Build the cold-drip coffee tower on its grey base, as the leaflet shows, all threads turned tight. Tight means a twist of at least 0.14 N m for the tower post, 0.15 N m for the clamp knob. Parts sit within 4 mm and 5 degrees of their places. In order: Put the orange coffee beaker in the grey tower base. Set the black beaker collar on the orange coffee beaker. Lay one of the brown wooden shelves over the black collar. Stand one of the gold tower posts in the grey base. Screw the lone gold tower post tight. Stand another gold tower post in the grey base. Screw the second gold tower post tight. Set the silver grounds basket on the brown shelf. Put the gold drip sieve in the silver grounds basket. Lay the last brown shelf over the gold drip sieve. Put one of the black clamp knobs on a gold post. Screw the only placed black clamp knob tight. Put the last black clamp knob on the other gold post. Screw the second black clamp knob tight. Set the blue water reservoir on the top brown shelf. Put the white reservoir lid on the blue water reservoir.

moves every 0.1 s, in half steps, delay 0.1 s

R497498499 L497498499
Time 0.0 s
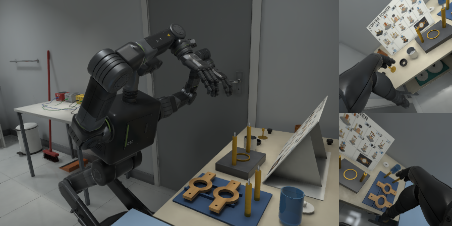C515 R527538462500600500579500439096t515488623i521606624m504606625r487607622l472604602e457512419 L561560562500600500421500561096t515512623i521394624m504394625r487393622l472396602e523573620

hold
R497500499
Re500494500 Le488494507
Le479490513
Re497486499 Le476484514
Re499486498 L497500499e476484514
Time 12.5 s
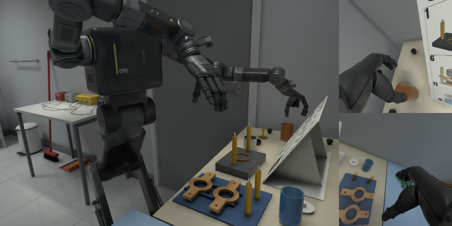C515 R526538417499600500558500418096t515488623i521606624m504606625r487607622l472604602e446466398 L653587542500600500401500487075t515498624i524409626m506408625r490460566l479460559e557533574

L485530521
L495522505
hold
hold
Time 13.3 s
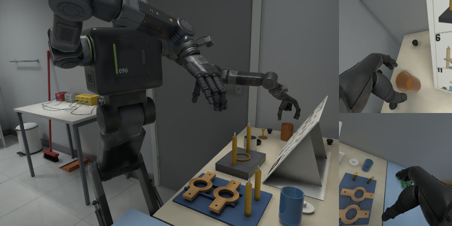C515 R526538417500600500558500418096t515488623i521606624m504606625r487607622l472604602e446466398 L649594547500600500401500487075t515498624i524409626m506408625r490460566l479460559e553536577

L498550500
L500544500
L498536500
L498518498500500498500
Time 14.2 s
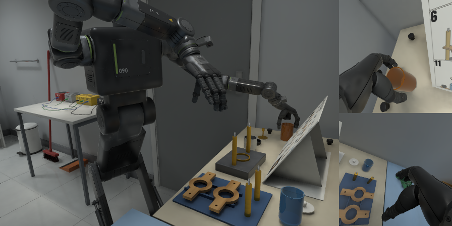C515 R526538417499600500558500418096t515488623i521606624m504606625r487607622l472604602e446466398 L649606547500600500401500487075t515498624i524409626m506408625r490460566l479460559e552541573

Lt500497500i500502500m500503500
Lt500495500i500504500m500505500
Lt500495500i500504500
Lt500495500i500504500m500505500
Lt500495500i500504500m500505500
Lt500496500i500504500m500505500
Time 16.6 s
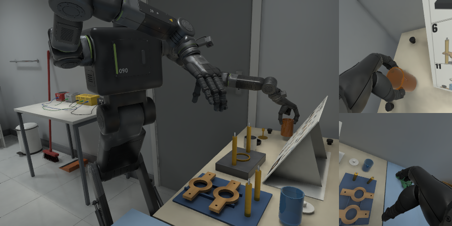C515 R526538417499600500558500418096t515488623i521606624m504606625r487607622l472604602e446466398 L649597547500600500400500491053t515488624i524420625m506420625r490459557l479459552e552538577

L470386467500532500500r500499499l500500499
L460392456502532500500
L450404444500534502500
L442418433500534502500
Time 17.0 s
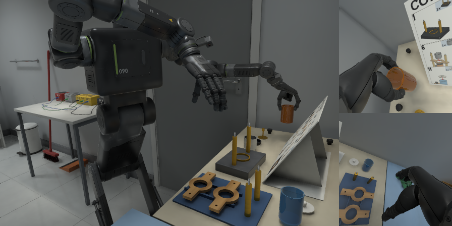C515 R526538417499600500558500418096t515488623i521606624m504606625r487607622l472604602e446466398 L644577542501600500401501510053t515488624i524420625m506420625r490458556l478458551e551531583

L434430424500536502500
L427444419500536500500
L422454416500538500500e499492504
L418460415500538502500e503490504
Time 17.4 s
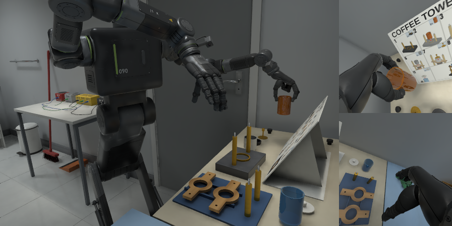C515 R526538417499600500558500418096t515488623i521606624m504606625r487607622l472604602e446466398 L633563528501600501405500533053t515488624i524420625m506420625r490458556l478458551e550529585

L415460417500538502500e506488501
L413462420498540502500e506492499
L409464422498540502500e508490497
L408468427500540502500e511486496
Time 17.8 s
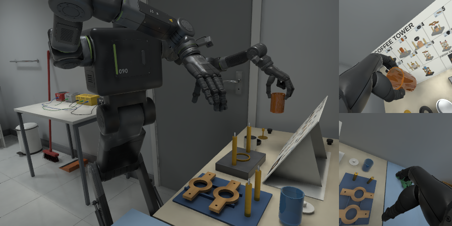C515 R526538417499600500558500418096t515488623i521606624m504606625r487607622l472604602e446466398 L617556513501600501417500555053t515488624i524420625m506420625r490458556l478458551e550527585

L404470429500538500500
L401472434500538500500
L397474435498538500500
L396484437500538502500
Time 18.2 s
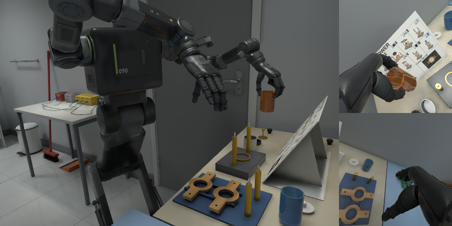C515 R526538417499600500558500418096t515488623i521606624m504606625r487607622l472604602e446466398 L600551499501600501433500575053t515488624i524420625m506420625r490458556l478458551e552525585

L398506441500536502500
L405534445500536502500e513480496
L421562455498534502500
L437588464498534500500
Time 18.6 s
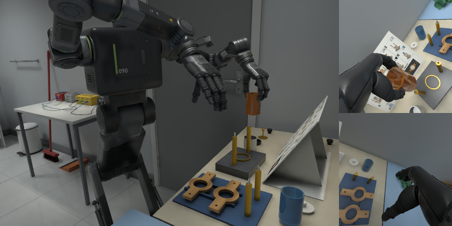C515 R526538417499600500558500418096t515488623i521606624m504606625r487607622l472604602e446466398 L581552487501600501453499589053t515488624i524420625m506420625r490458556l478458551e556522583

L455606473498534500500
L471614483500532500500e508492499
L484612491500528500500e515486491
L491604495500524500500
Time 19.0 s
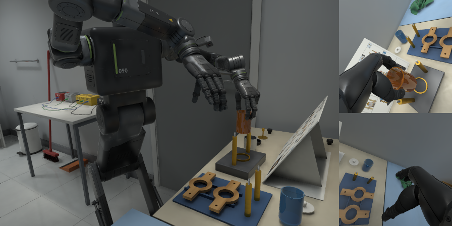C515 R526538417499600500558500418096t515488623i521606624m504606625r487607622l472604602e446466398 L571570482501600501474499597053t515488624i524420625m506420625r490458556l478458551e557520582

L495586497498518500500
L500562498
L500538500
L500516500
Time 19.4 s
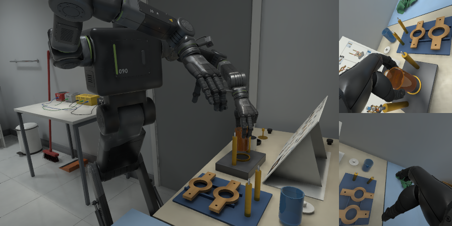C515 R526538417499600500558500418096t515488623i521606624m504606625r487607622l472604602e446466398 L570587481500600501487499599053t515488624i524420625m506420625r490458556l478458551e560518579

hold
hold
L500510500
L500520500
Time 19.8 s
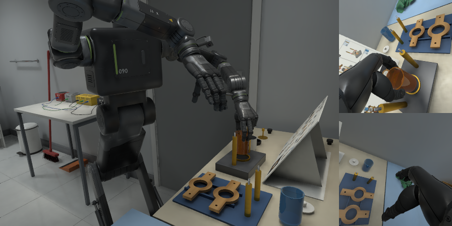C515 R526538417499600500558500418096t515488623i521606624m504606625r487607622l472604602e446466398 L570590481500600500487500599053t515488624i524420625m506420625r490458556l478458551e560519579

L500524500
L500518500
L500514500
L500512498
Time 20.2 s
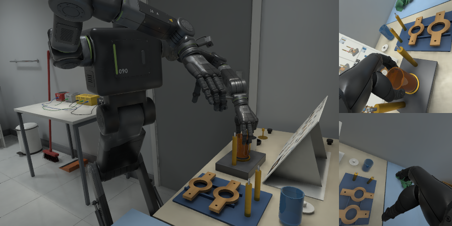C515 R526538417499600500558500418096t515488623i521606624m504606625r487607622l472604602e446466398 L571594481500600501487499599053t515488624i524420625m506420625r490458556l478458551e560522579

L498512498
L498512498
L496508501
hold
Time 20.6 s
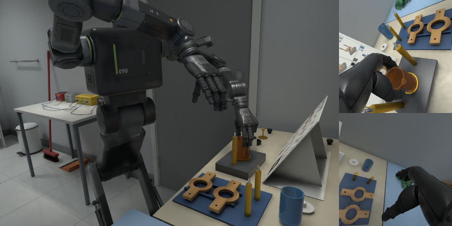C515 R526538417499600500558500418096t515488623i521606624m504606625r487607622l472604602e446466398 L571597481500600501487499599053t515488624i524420625m506420625r490458556l478458551e559524578

L498500500
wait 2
Lt500492500i499504500m500504499
Lt500499500i500500501m500501500
Lt500501500i500499500m500499500
Lt500501500i500498500m500498500
Lt500502500i500498499m500498500
Lt500502500i500497500m500497500
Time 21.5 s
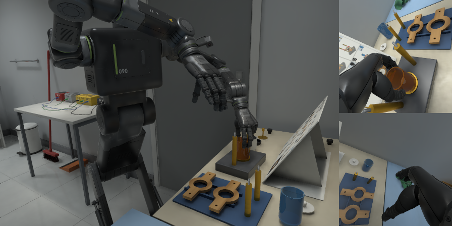C515 R526538417499600500558500418096t515488623i521606624m504606625r487607622l472604602e446466398 L571597481500600501487500599058t515490624i524418625m506418625r490458556l478458551e559525578

Lt500507500i500493500m500492500r500500503l500501503
Lt500505500m500493500r500501504
Lm500496500r500503504l501502506
Lr500501505
L498490498r500500504l500500503
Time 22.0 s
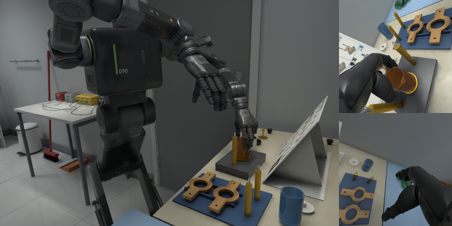C515 R526538417499600500558500418096t515488623i521606624m504606625r487607622l472604602e446466398 L571597481500600501487500599070t515496624i524411625m506411625r490459560l478460555e559525578

L498474498r500499503l500500502
L498460500r500500502l500500502
L498456500r500500502
L498466498
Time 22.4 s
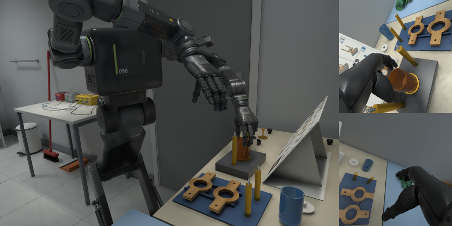C515 R526538417499600500558500418096t515488623i521606624m504606625r487607622l472604602e446466398 L571593481500600500487500599070t515496624i524411625m506411625r490459564l478461559e560522579

L498480498
hold
L498498500
hold
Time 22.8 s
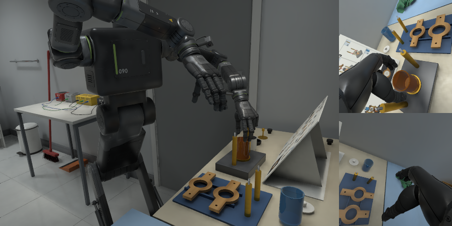C515 R526538417499600500558500418096t515488623i521606624m504606625r487607622l472604602e446466398 L571589481500600500487500599070t515496624i524411625m506411625r490459566l478461559e561518579

hold
hold
hold
L498500498
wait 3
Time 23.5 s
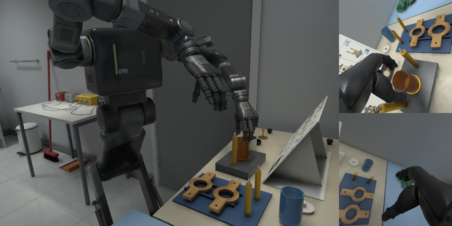C515 R526538417499600500558500418096t515488623i521606624m504606625r487607622l472604602e446466398 L571589481500600500487500599070t515496624i524411625m506411625r490459566l478461559e561518579

L500482500t500502500i500498500m500498500
L503462504
L513442516i500498500
L524432534
L544432555
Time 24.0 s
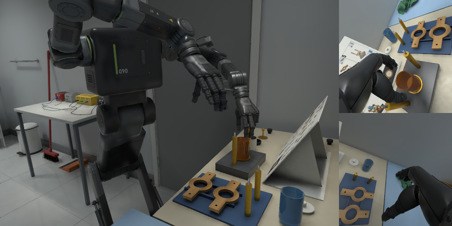C515 R526538417499600500558500418096t515488623i521606624m504606625r487607622l472604602e446466398 L572584482500600500487500599074t515498624i524409625m506409625r490459566l478461559e560516581

L557438571500496500500
L565454584502490500500e432554538
L568470590502484500500e434554530
L565492592500480500500e439544525
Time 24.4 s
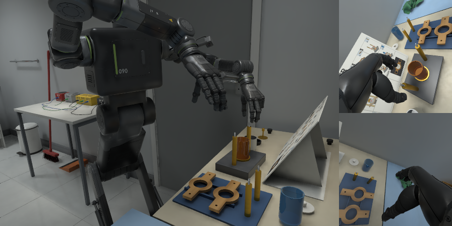C515 R526538417500600500558500418096t515488623i521606624m504606625r487607622l472604602e446466398 L582572495501600500484500599074t515498624i524409625m506409625r490459566l478461559e548523589

L563512595500478500500e445532522
L555536594502478500500e443548512
L548552589502478500500e448550503
L541568584500484500500
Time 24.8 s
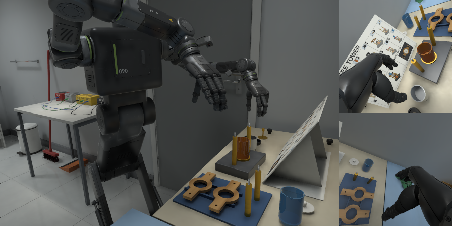C515 R526538417500600500558500418096t515488623i521606624m504606625r487607622l472604602e446466398 L594574513501600500471500596074t515498624i524409625m506409625r490459566l478461559e537531593

L536574579500490500500
L533584573
L528586566502498500500
L523586551
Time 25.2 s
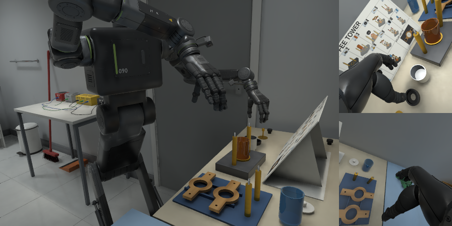C515 R526538417500600500558500418096t515488623i521606624m504606625r487607622l472604602e446466398 L601588529500600500463500593074t515498624i524409625m506409625r490459566l478461559e529538593

L517580538
L510564521
L504544510
L500522502
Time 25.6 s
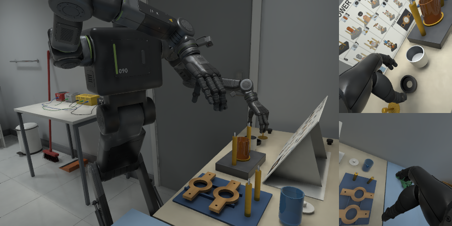C515 R526538417500600500558500418096t515488623i521606624m504606625r487607622l472604602e446466398 L605604537500600500463500593074t515498624i524409625m506409625r490459566l478461559e529543590

hold
hold
L498498498
hold
L498506498
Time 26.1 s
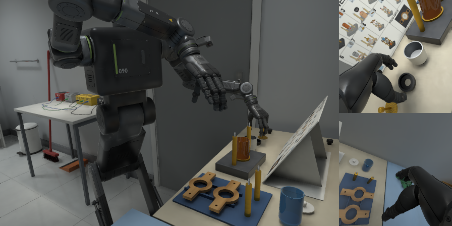C515 R526538417500600500558500418096t515488623i521606624m504606625r487607622l472604602e446466398 L605607538500600500463500593074t515498624i524409625m506409625r490459566l478461559e528544589

L498522498
L496540499
L496552499
L498550498
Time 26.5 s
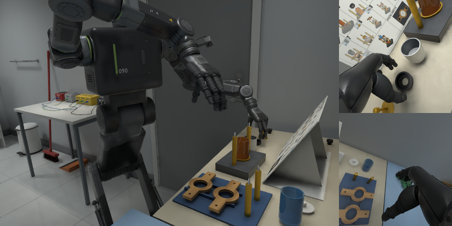C515 R526538417500600500558500418096t515488623i521606624m504606625r487607622l472604602e446466398 L604612538500600500463500593074t515498624i524409625m506409625r490459566l478461559e528546588

L498544500
L498530498
hold
hold
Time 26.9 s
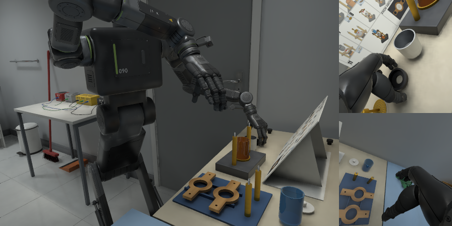C515 R526538417500600500558500418096t515488623i521606624m504606625r487607622l472604602e446466398 L604620538500600500463500593074t515498624i524409625m506409625r490459566l478461559e528549585

hold
L498498500
hold
Lt500495500i500505500m500505500
hold
Lt500495500i500505500m500505500
Lt500495500i500505500m500505500
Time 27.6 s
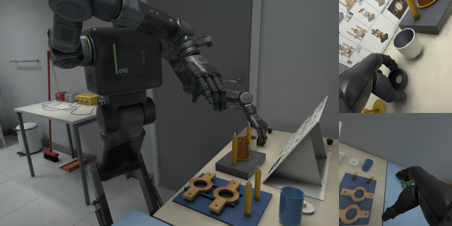C515 R526538417500600500558500418096t515488623i521606624m504606625r487607622l472604602e446466398 L604620538500600500463500593067t515494624i524413625m506413625r490459566l478461559e528550585

Lt500495500i500505500m500505500
Lt500496500i500505500m500505500
Lt500496500i500505500m500505500
Lt500501500i500505500m500505500
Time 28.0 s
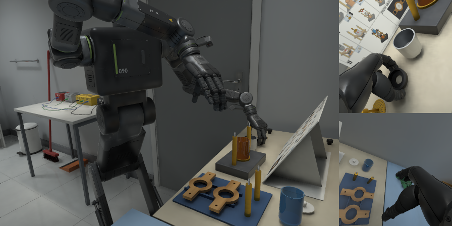C515 R526538417500600500558500418096t515488623i521606624m504606625r487607622l472604602e446466398 L604620538500600500463500593056t515489624i524419625m506419626r490459566l478461559e528550585

Lt500496500i500501500m500501499
Lt501489499i500502500m500502499r500500498l501500498
Lt501483499i499504500m500504499r500500497
Li499506500m500506499r500500497l501500497
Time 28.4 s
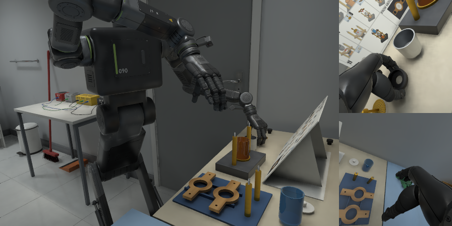C515 R526538417500600500558500418096t515488623i521606624m504606625r487607622l472604602e446466398 L604620538500600500463500593054t515488624i524419626m506420625r490459565l479461558e528550585

Lt501485498i499509499m500509498r500500497
Lr500500497l500500498
Lt500486498r500500497l500500498
Lm500508499r500500497l500499498
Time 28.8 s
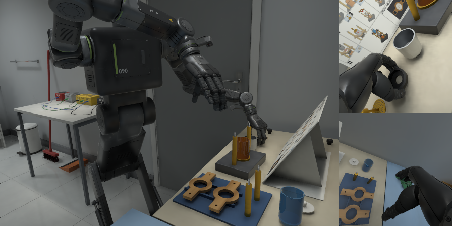C515 R526538417500600500558500418096t515488623i521606624m504606625r487607622l472604602e446466398 L604620538500600500463500593053t515488624i524420625m506420625r490459561l479461555e528550585

hold
L500494498t501485498r500499497l500499498
L500480498
L500462498
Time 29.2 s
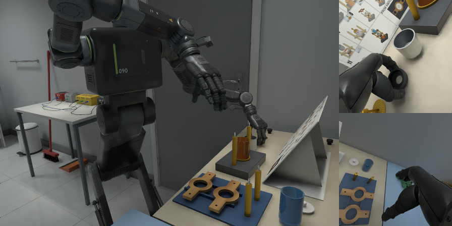C515 R526538417500600500558500418096t515488623i521606624m504606625r487607622l472604602e446466398 L604620538500600500463500593053t515488624i524420625m506420625r490459558l479459553e528550585

L498438498r499499499l500499499e500470524
L498416498e501462530
L497398496e504456532
L496390489
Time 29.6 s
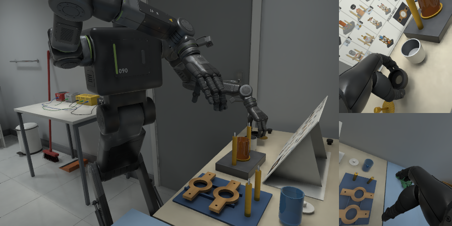C515 R526538417500600500558500418096t515488623i521606624m504606625r487607622l472604602e446466398 L604608538500600500463500593053t515488624i524420625m506420625r490458556l478458552e528545589

L487388472500504500500
L479396451500508500500
L472410432500510502500
L468420418500510502500
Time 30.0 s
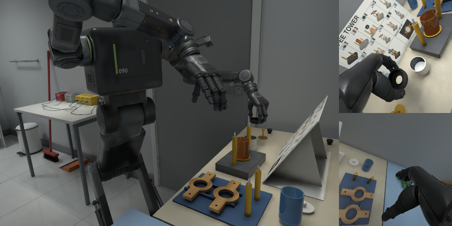C515 R526538417500600500558500418096t515488623i521606624m504606625r487607622l472604602e446466398 L602588532501600500466500594053t515488624i524420625m506420625r490458556l478458552e529538593

L462432411500510502500
L458438408498510500500
L453444407498510500500e543476489
L447448406498510500500
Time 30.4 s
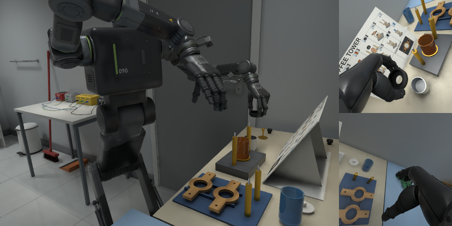C515 R526538417499600500558500418096t515488623i521606624m504606625r487607622l472604602e446466398 L595575515500600500472500596053t515488624i524420625m506420625r490458556l478458552e535534593

L441456407500512502500
L435462406500512502500
L429474409500512500500
L426488413498510500500
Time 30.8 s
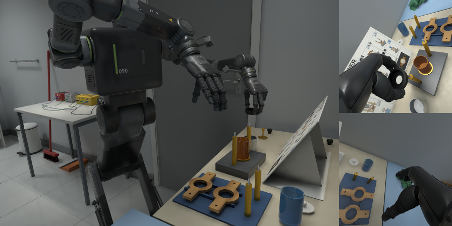C515 R526538417499600500558500418096t515488623i521606624m504606625r487607622l472604602e446466398 L584567497499600501479499598053t515488624i524420625m506420625r490458556l478458552e545529589

L429520421498510500500
L442550433498508500500e549462469
L460574456500508500500e538472473
L478578477e523488480
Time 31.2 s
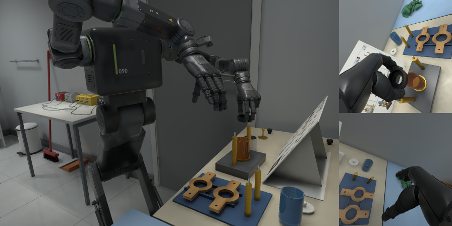C515 R526538417499600500558500418096t515488623i521606624m504606625r487607622l472604602e446466398 L572572483500600501485499599053t515488624i524420625m506420625r490458556l478458552e555523583

L492568491
L497548496
L498524498498500500500
L498508500
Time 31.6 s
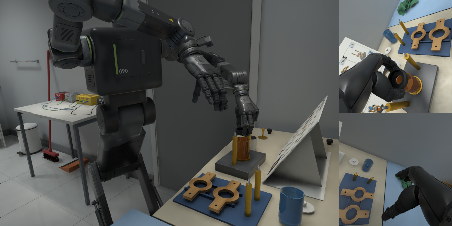C515 R526538417499600500558500418096t515488623i521606624m504606625r487607622l472604602e446466398 L571584481499600501486499599053t515488624i524420625m506420625r490458556l478458552e558521580

hold
hold
hold
L498510500
L498522500
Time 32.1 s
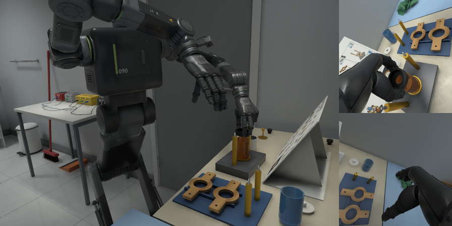C515 R526538417500600500558500418096t515488623i521606624m504606625r487607622l472604602e446466398 L571585481499600500487500599053t515488624i524420625m506420625r490458556l478458552e558522580

L498526500
L498520498
L498516498
L498516498
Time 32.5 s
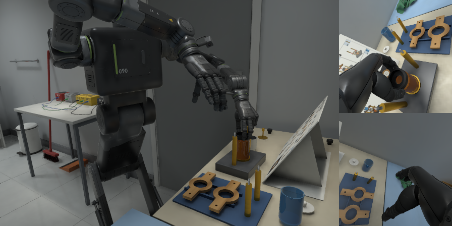C515 R526538417499600500558500418096t515488623i521606624m504606625r487607622l472604602e446466398 L571589481499600500487500599053t515488624i524420625m506420625r490458556l478458552e557524580

L498510500
hold
hold
L498498498
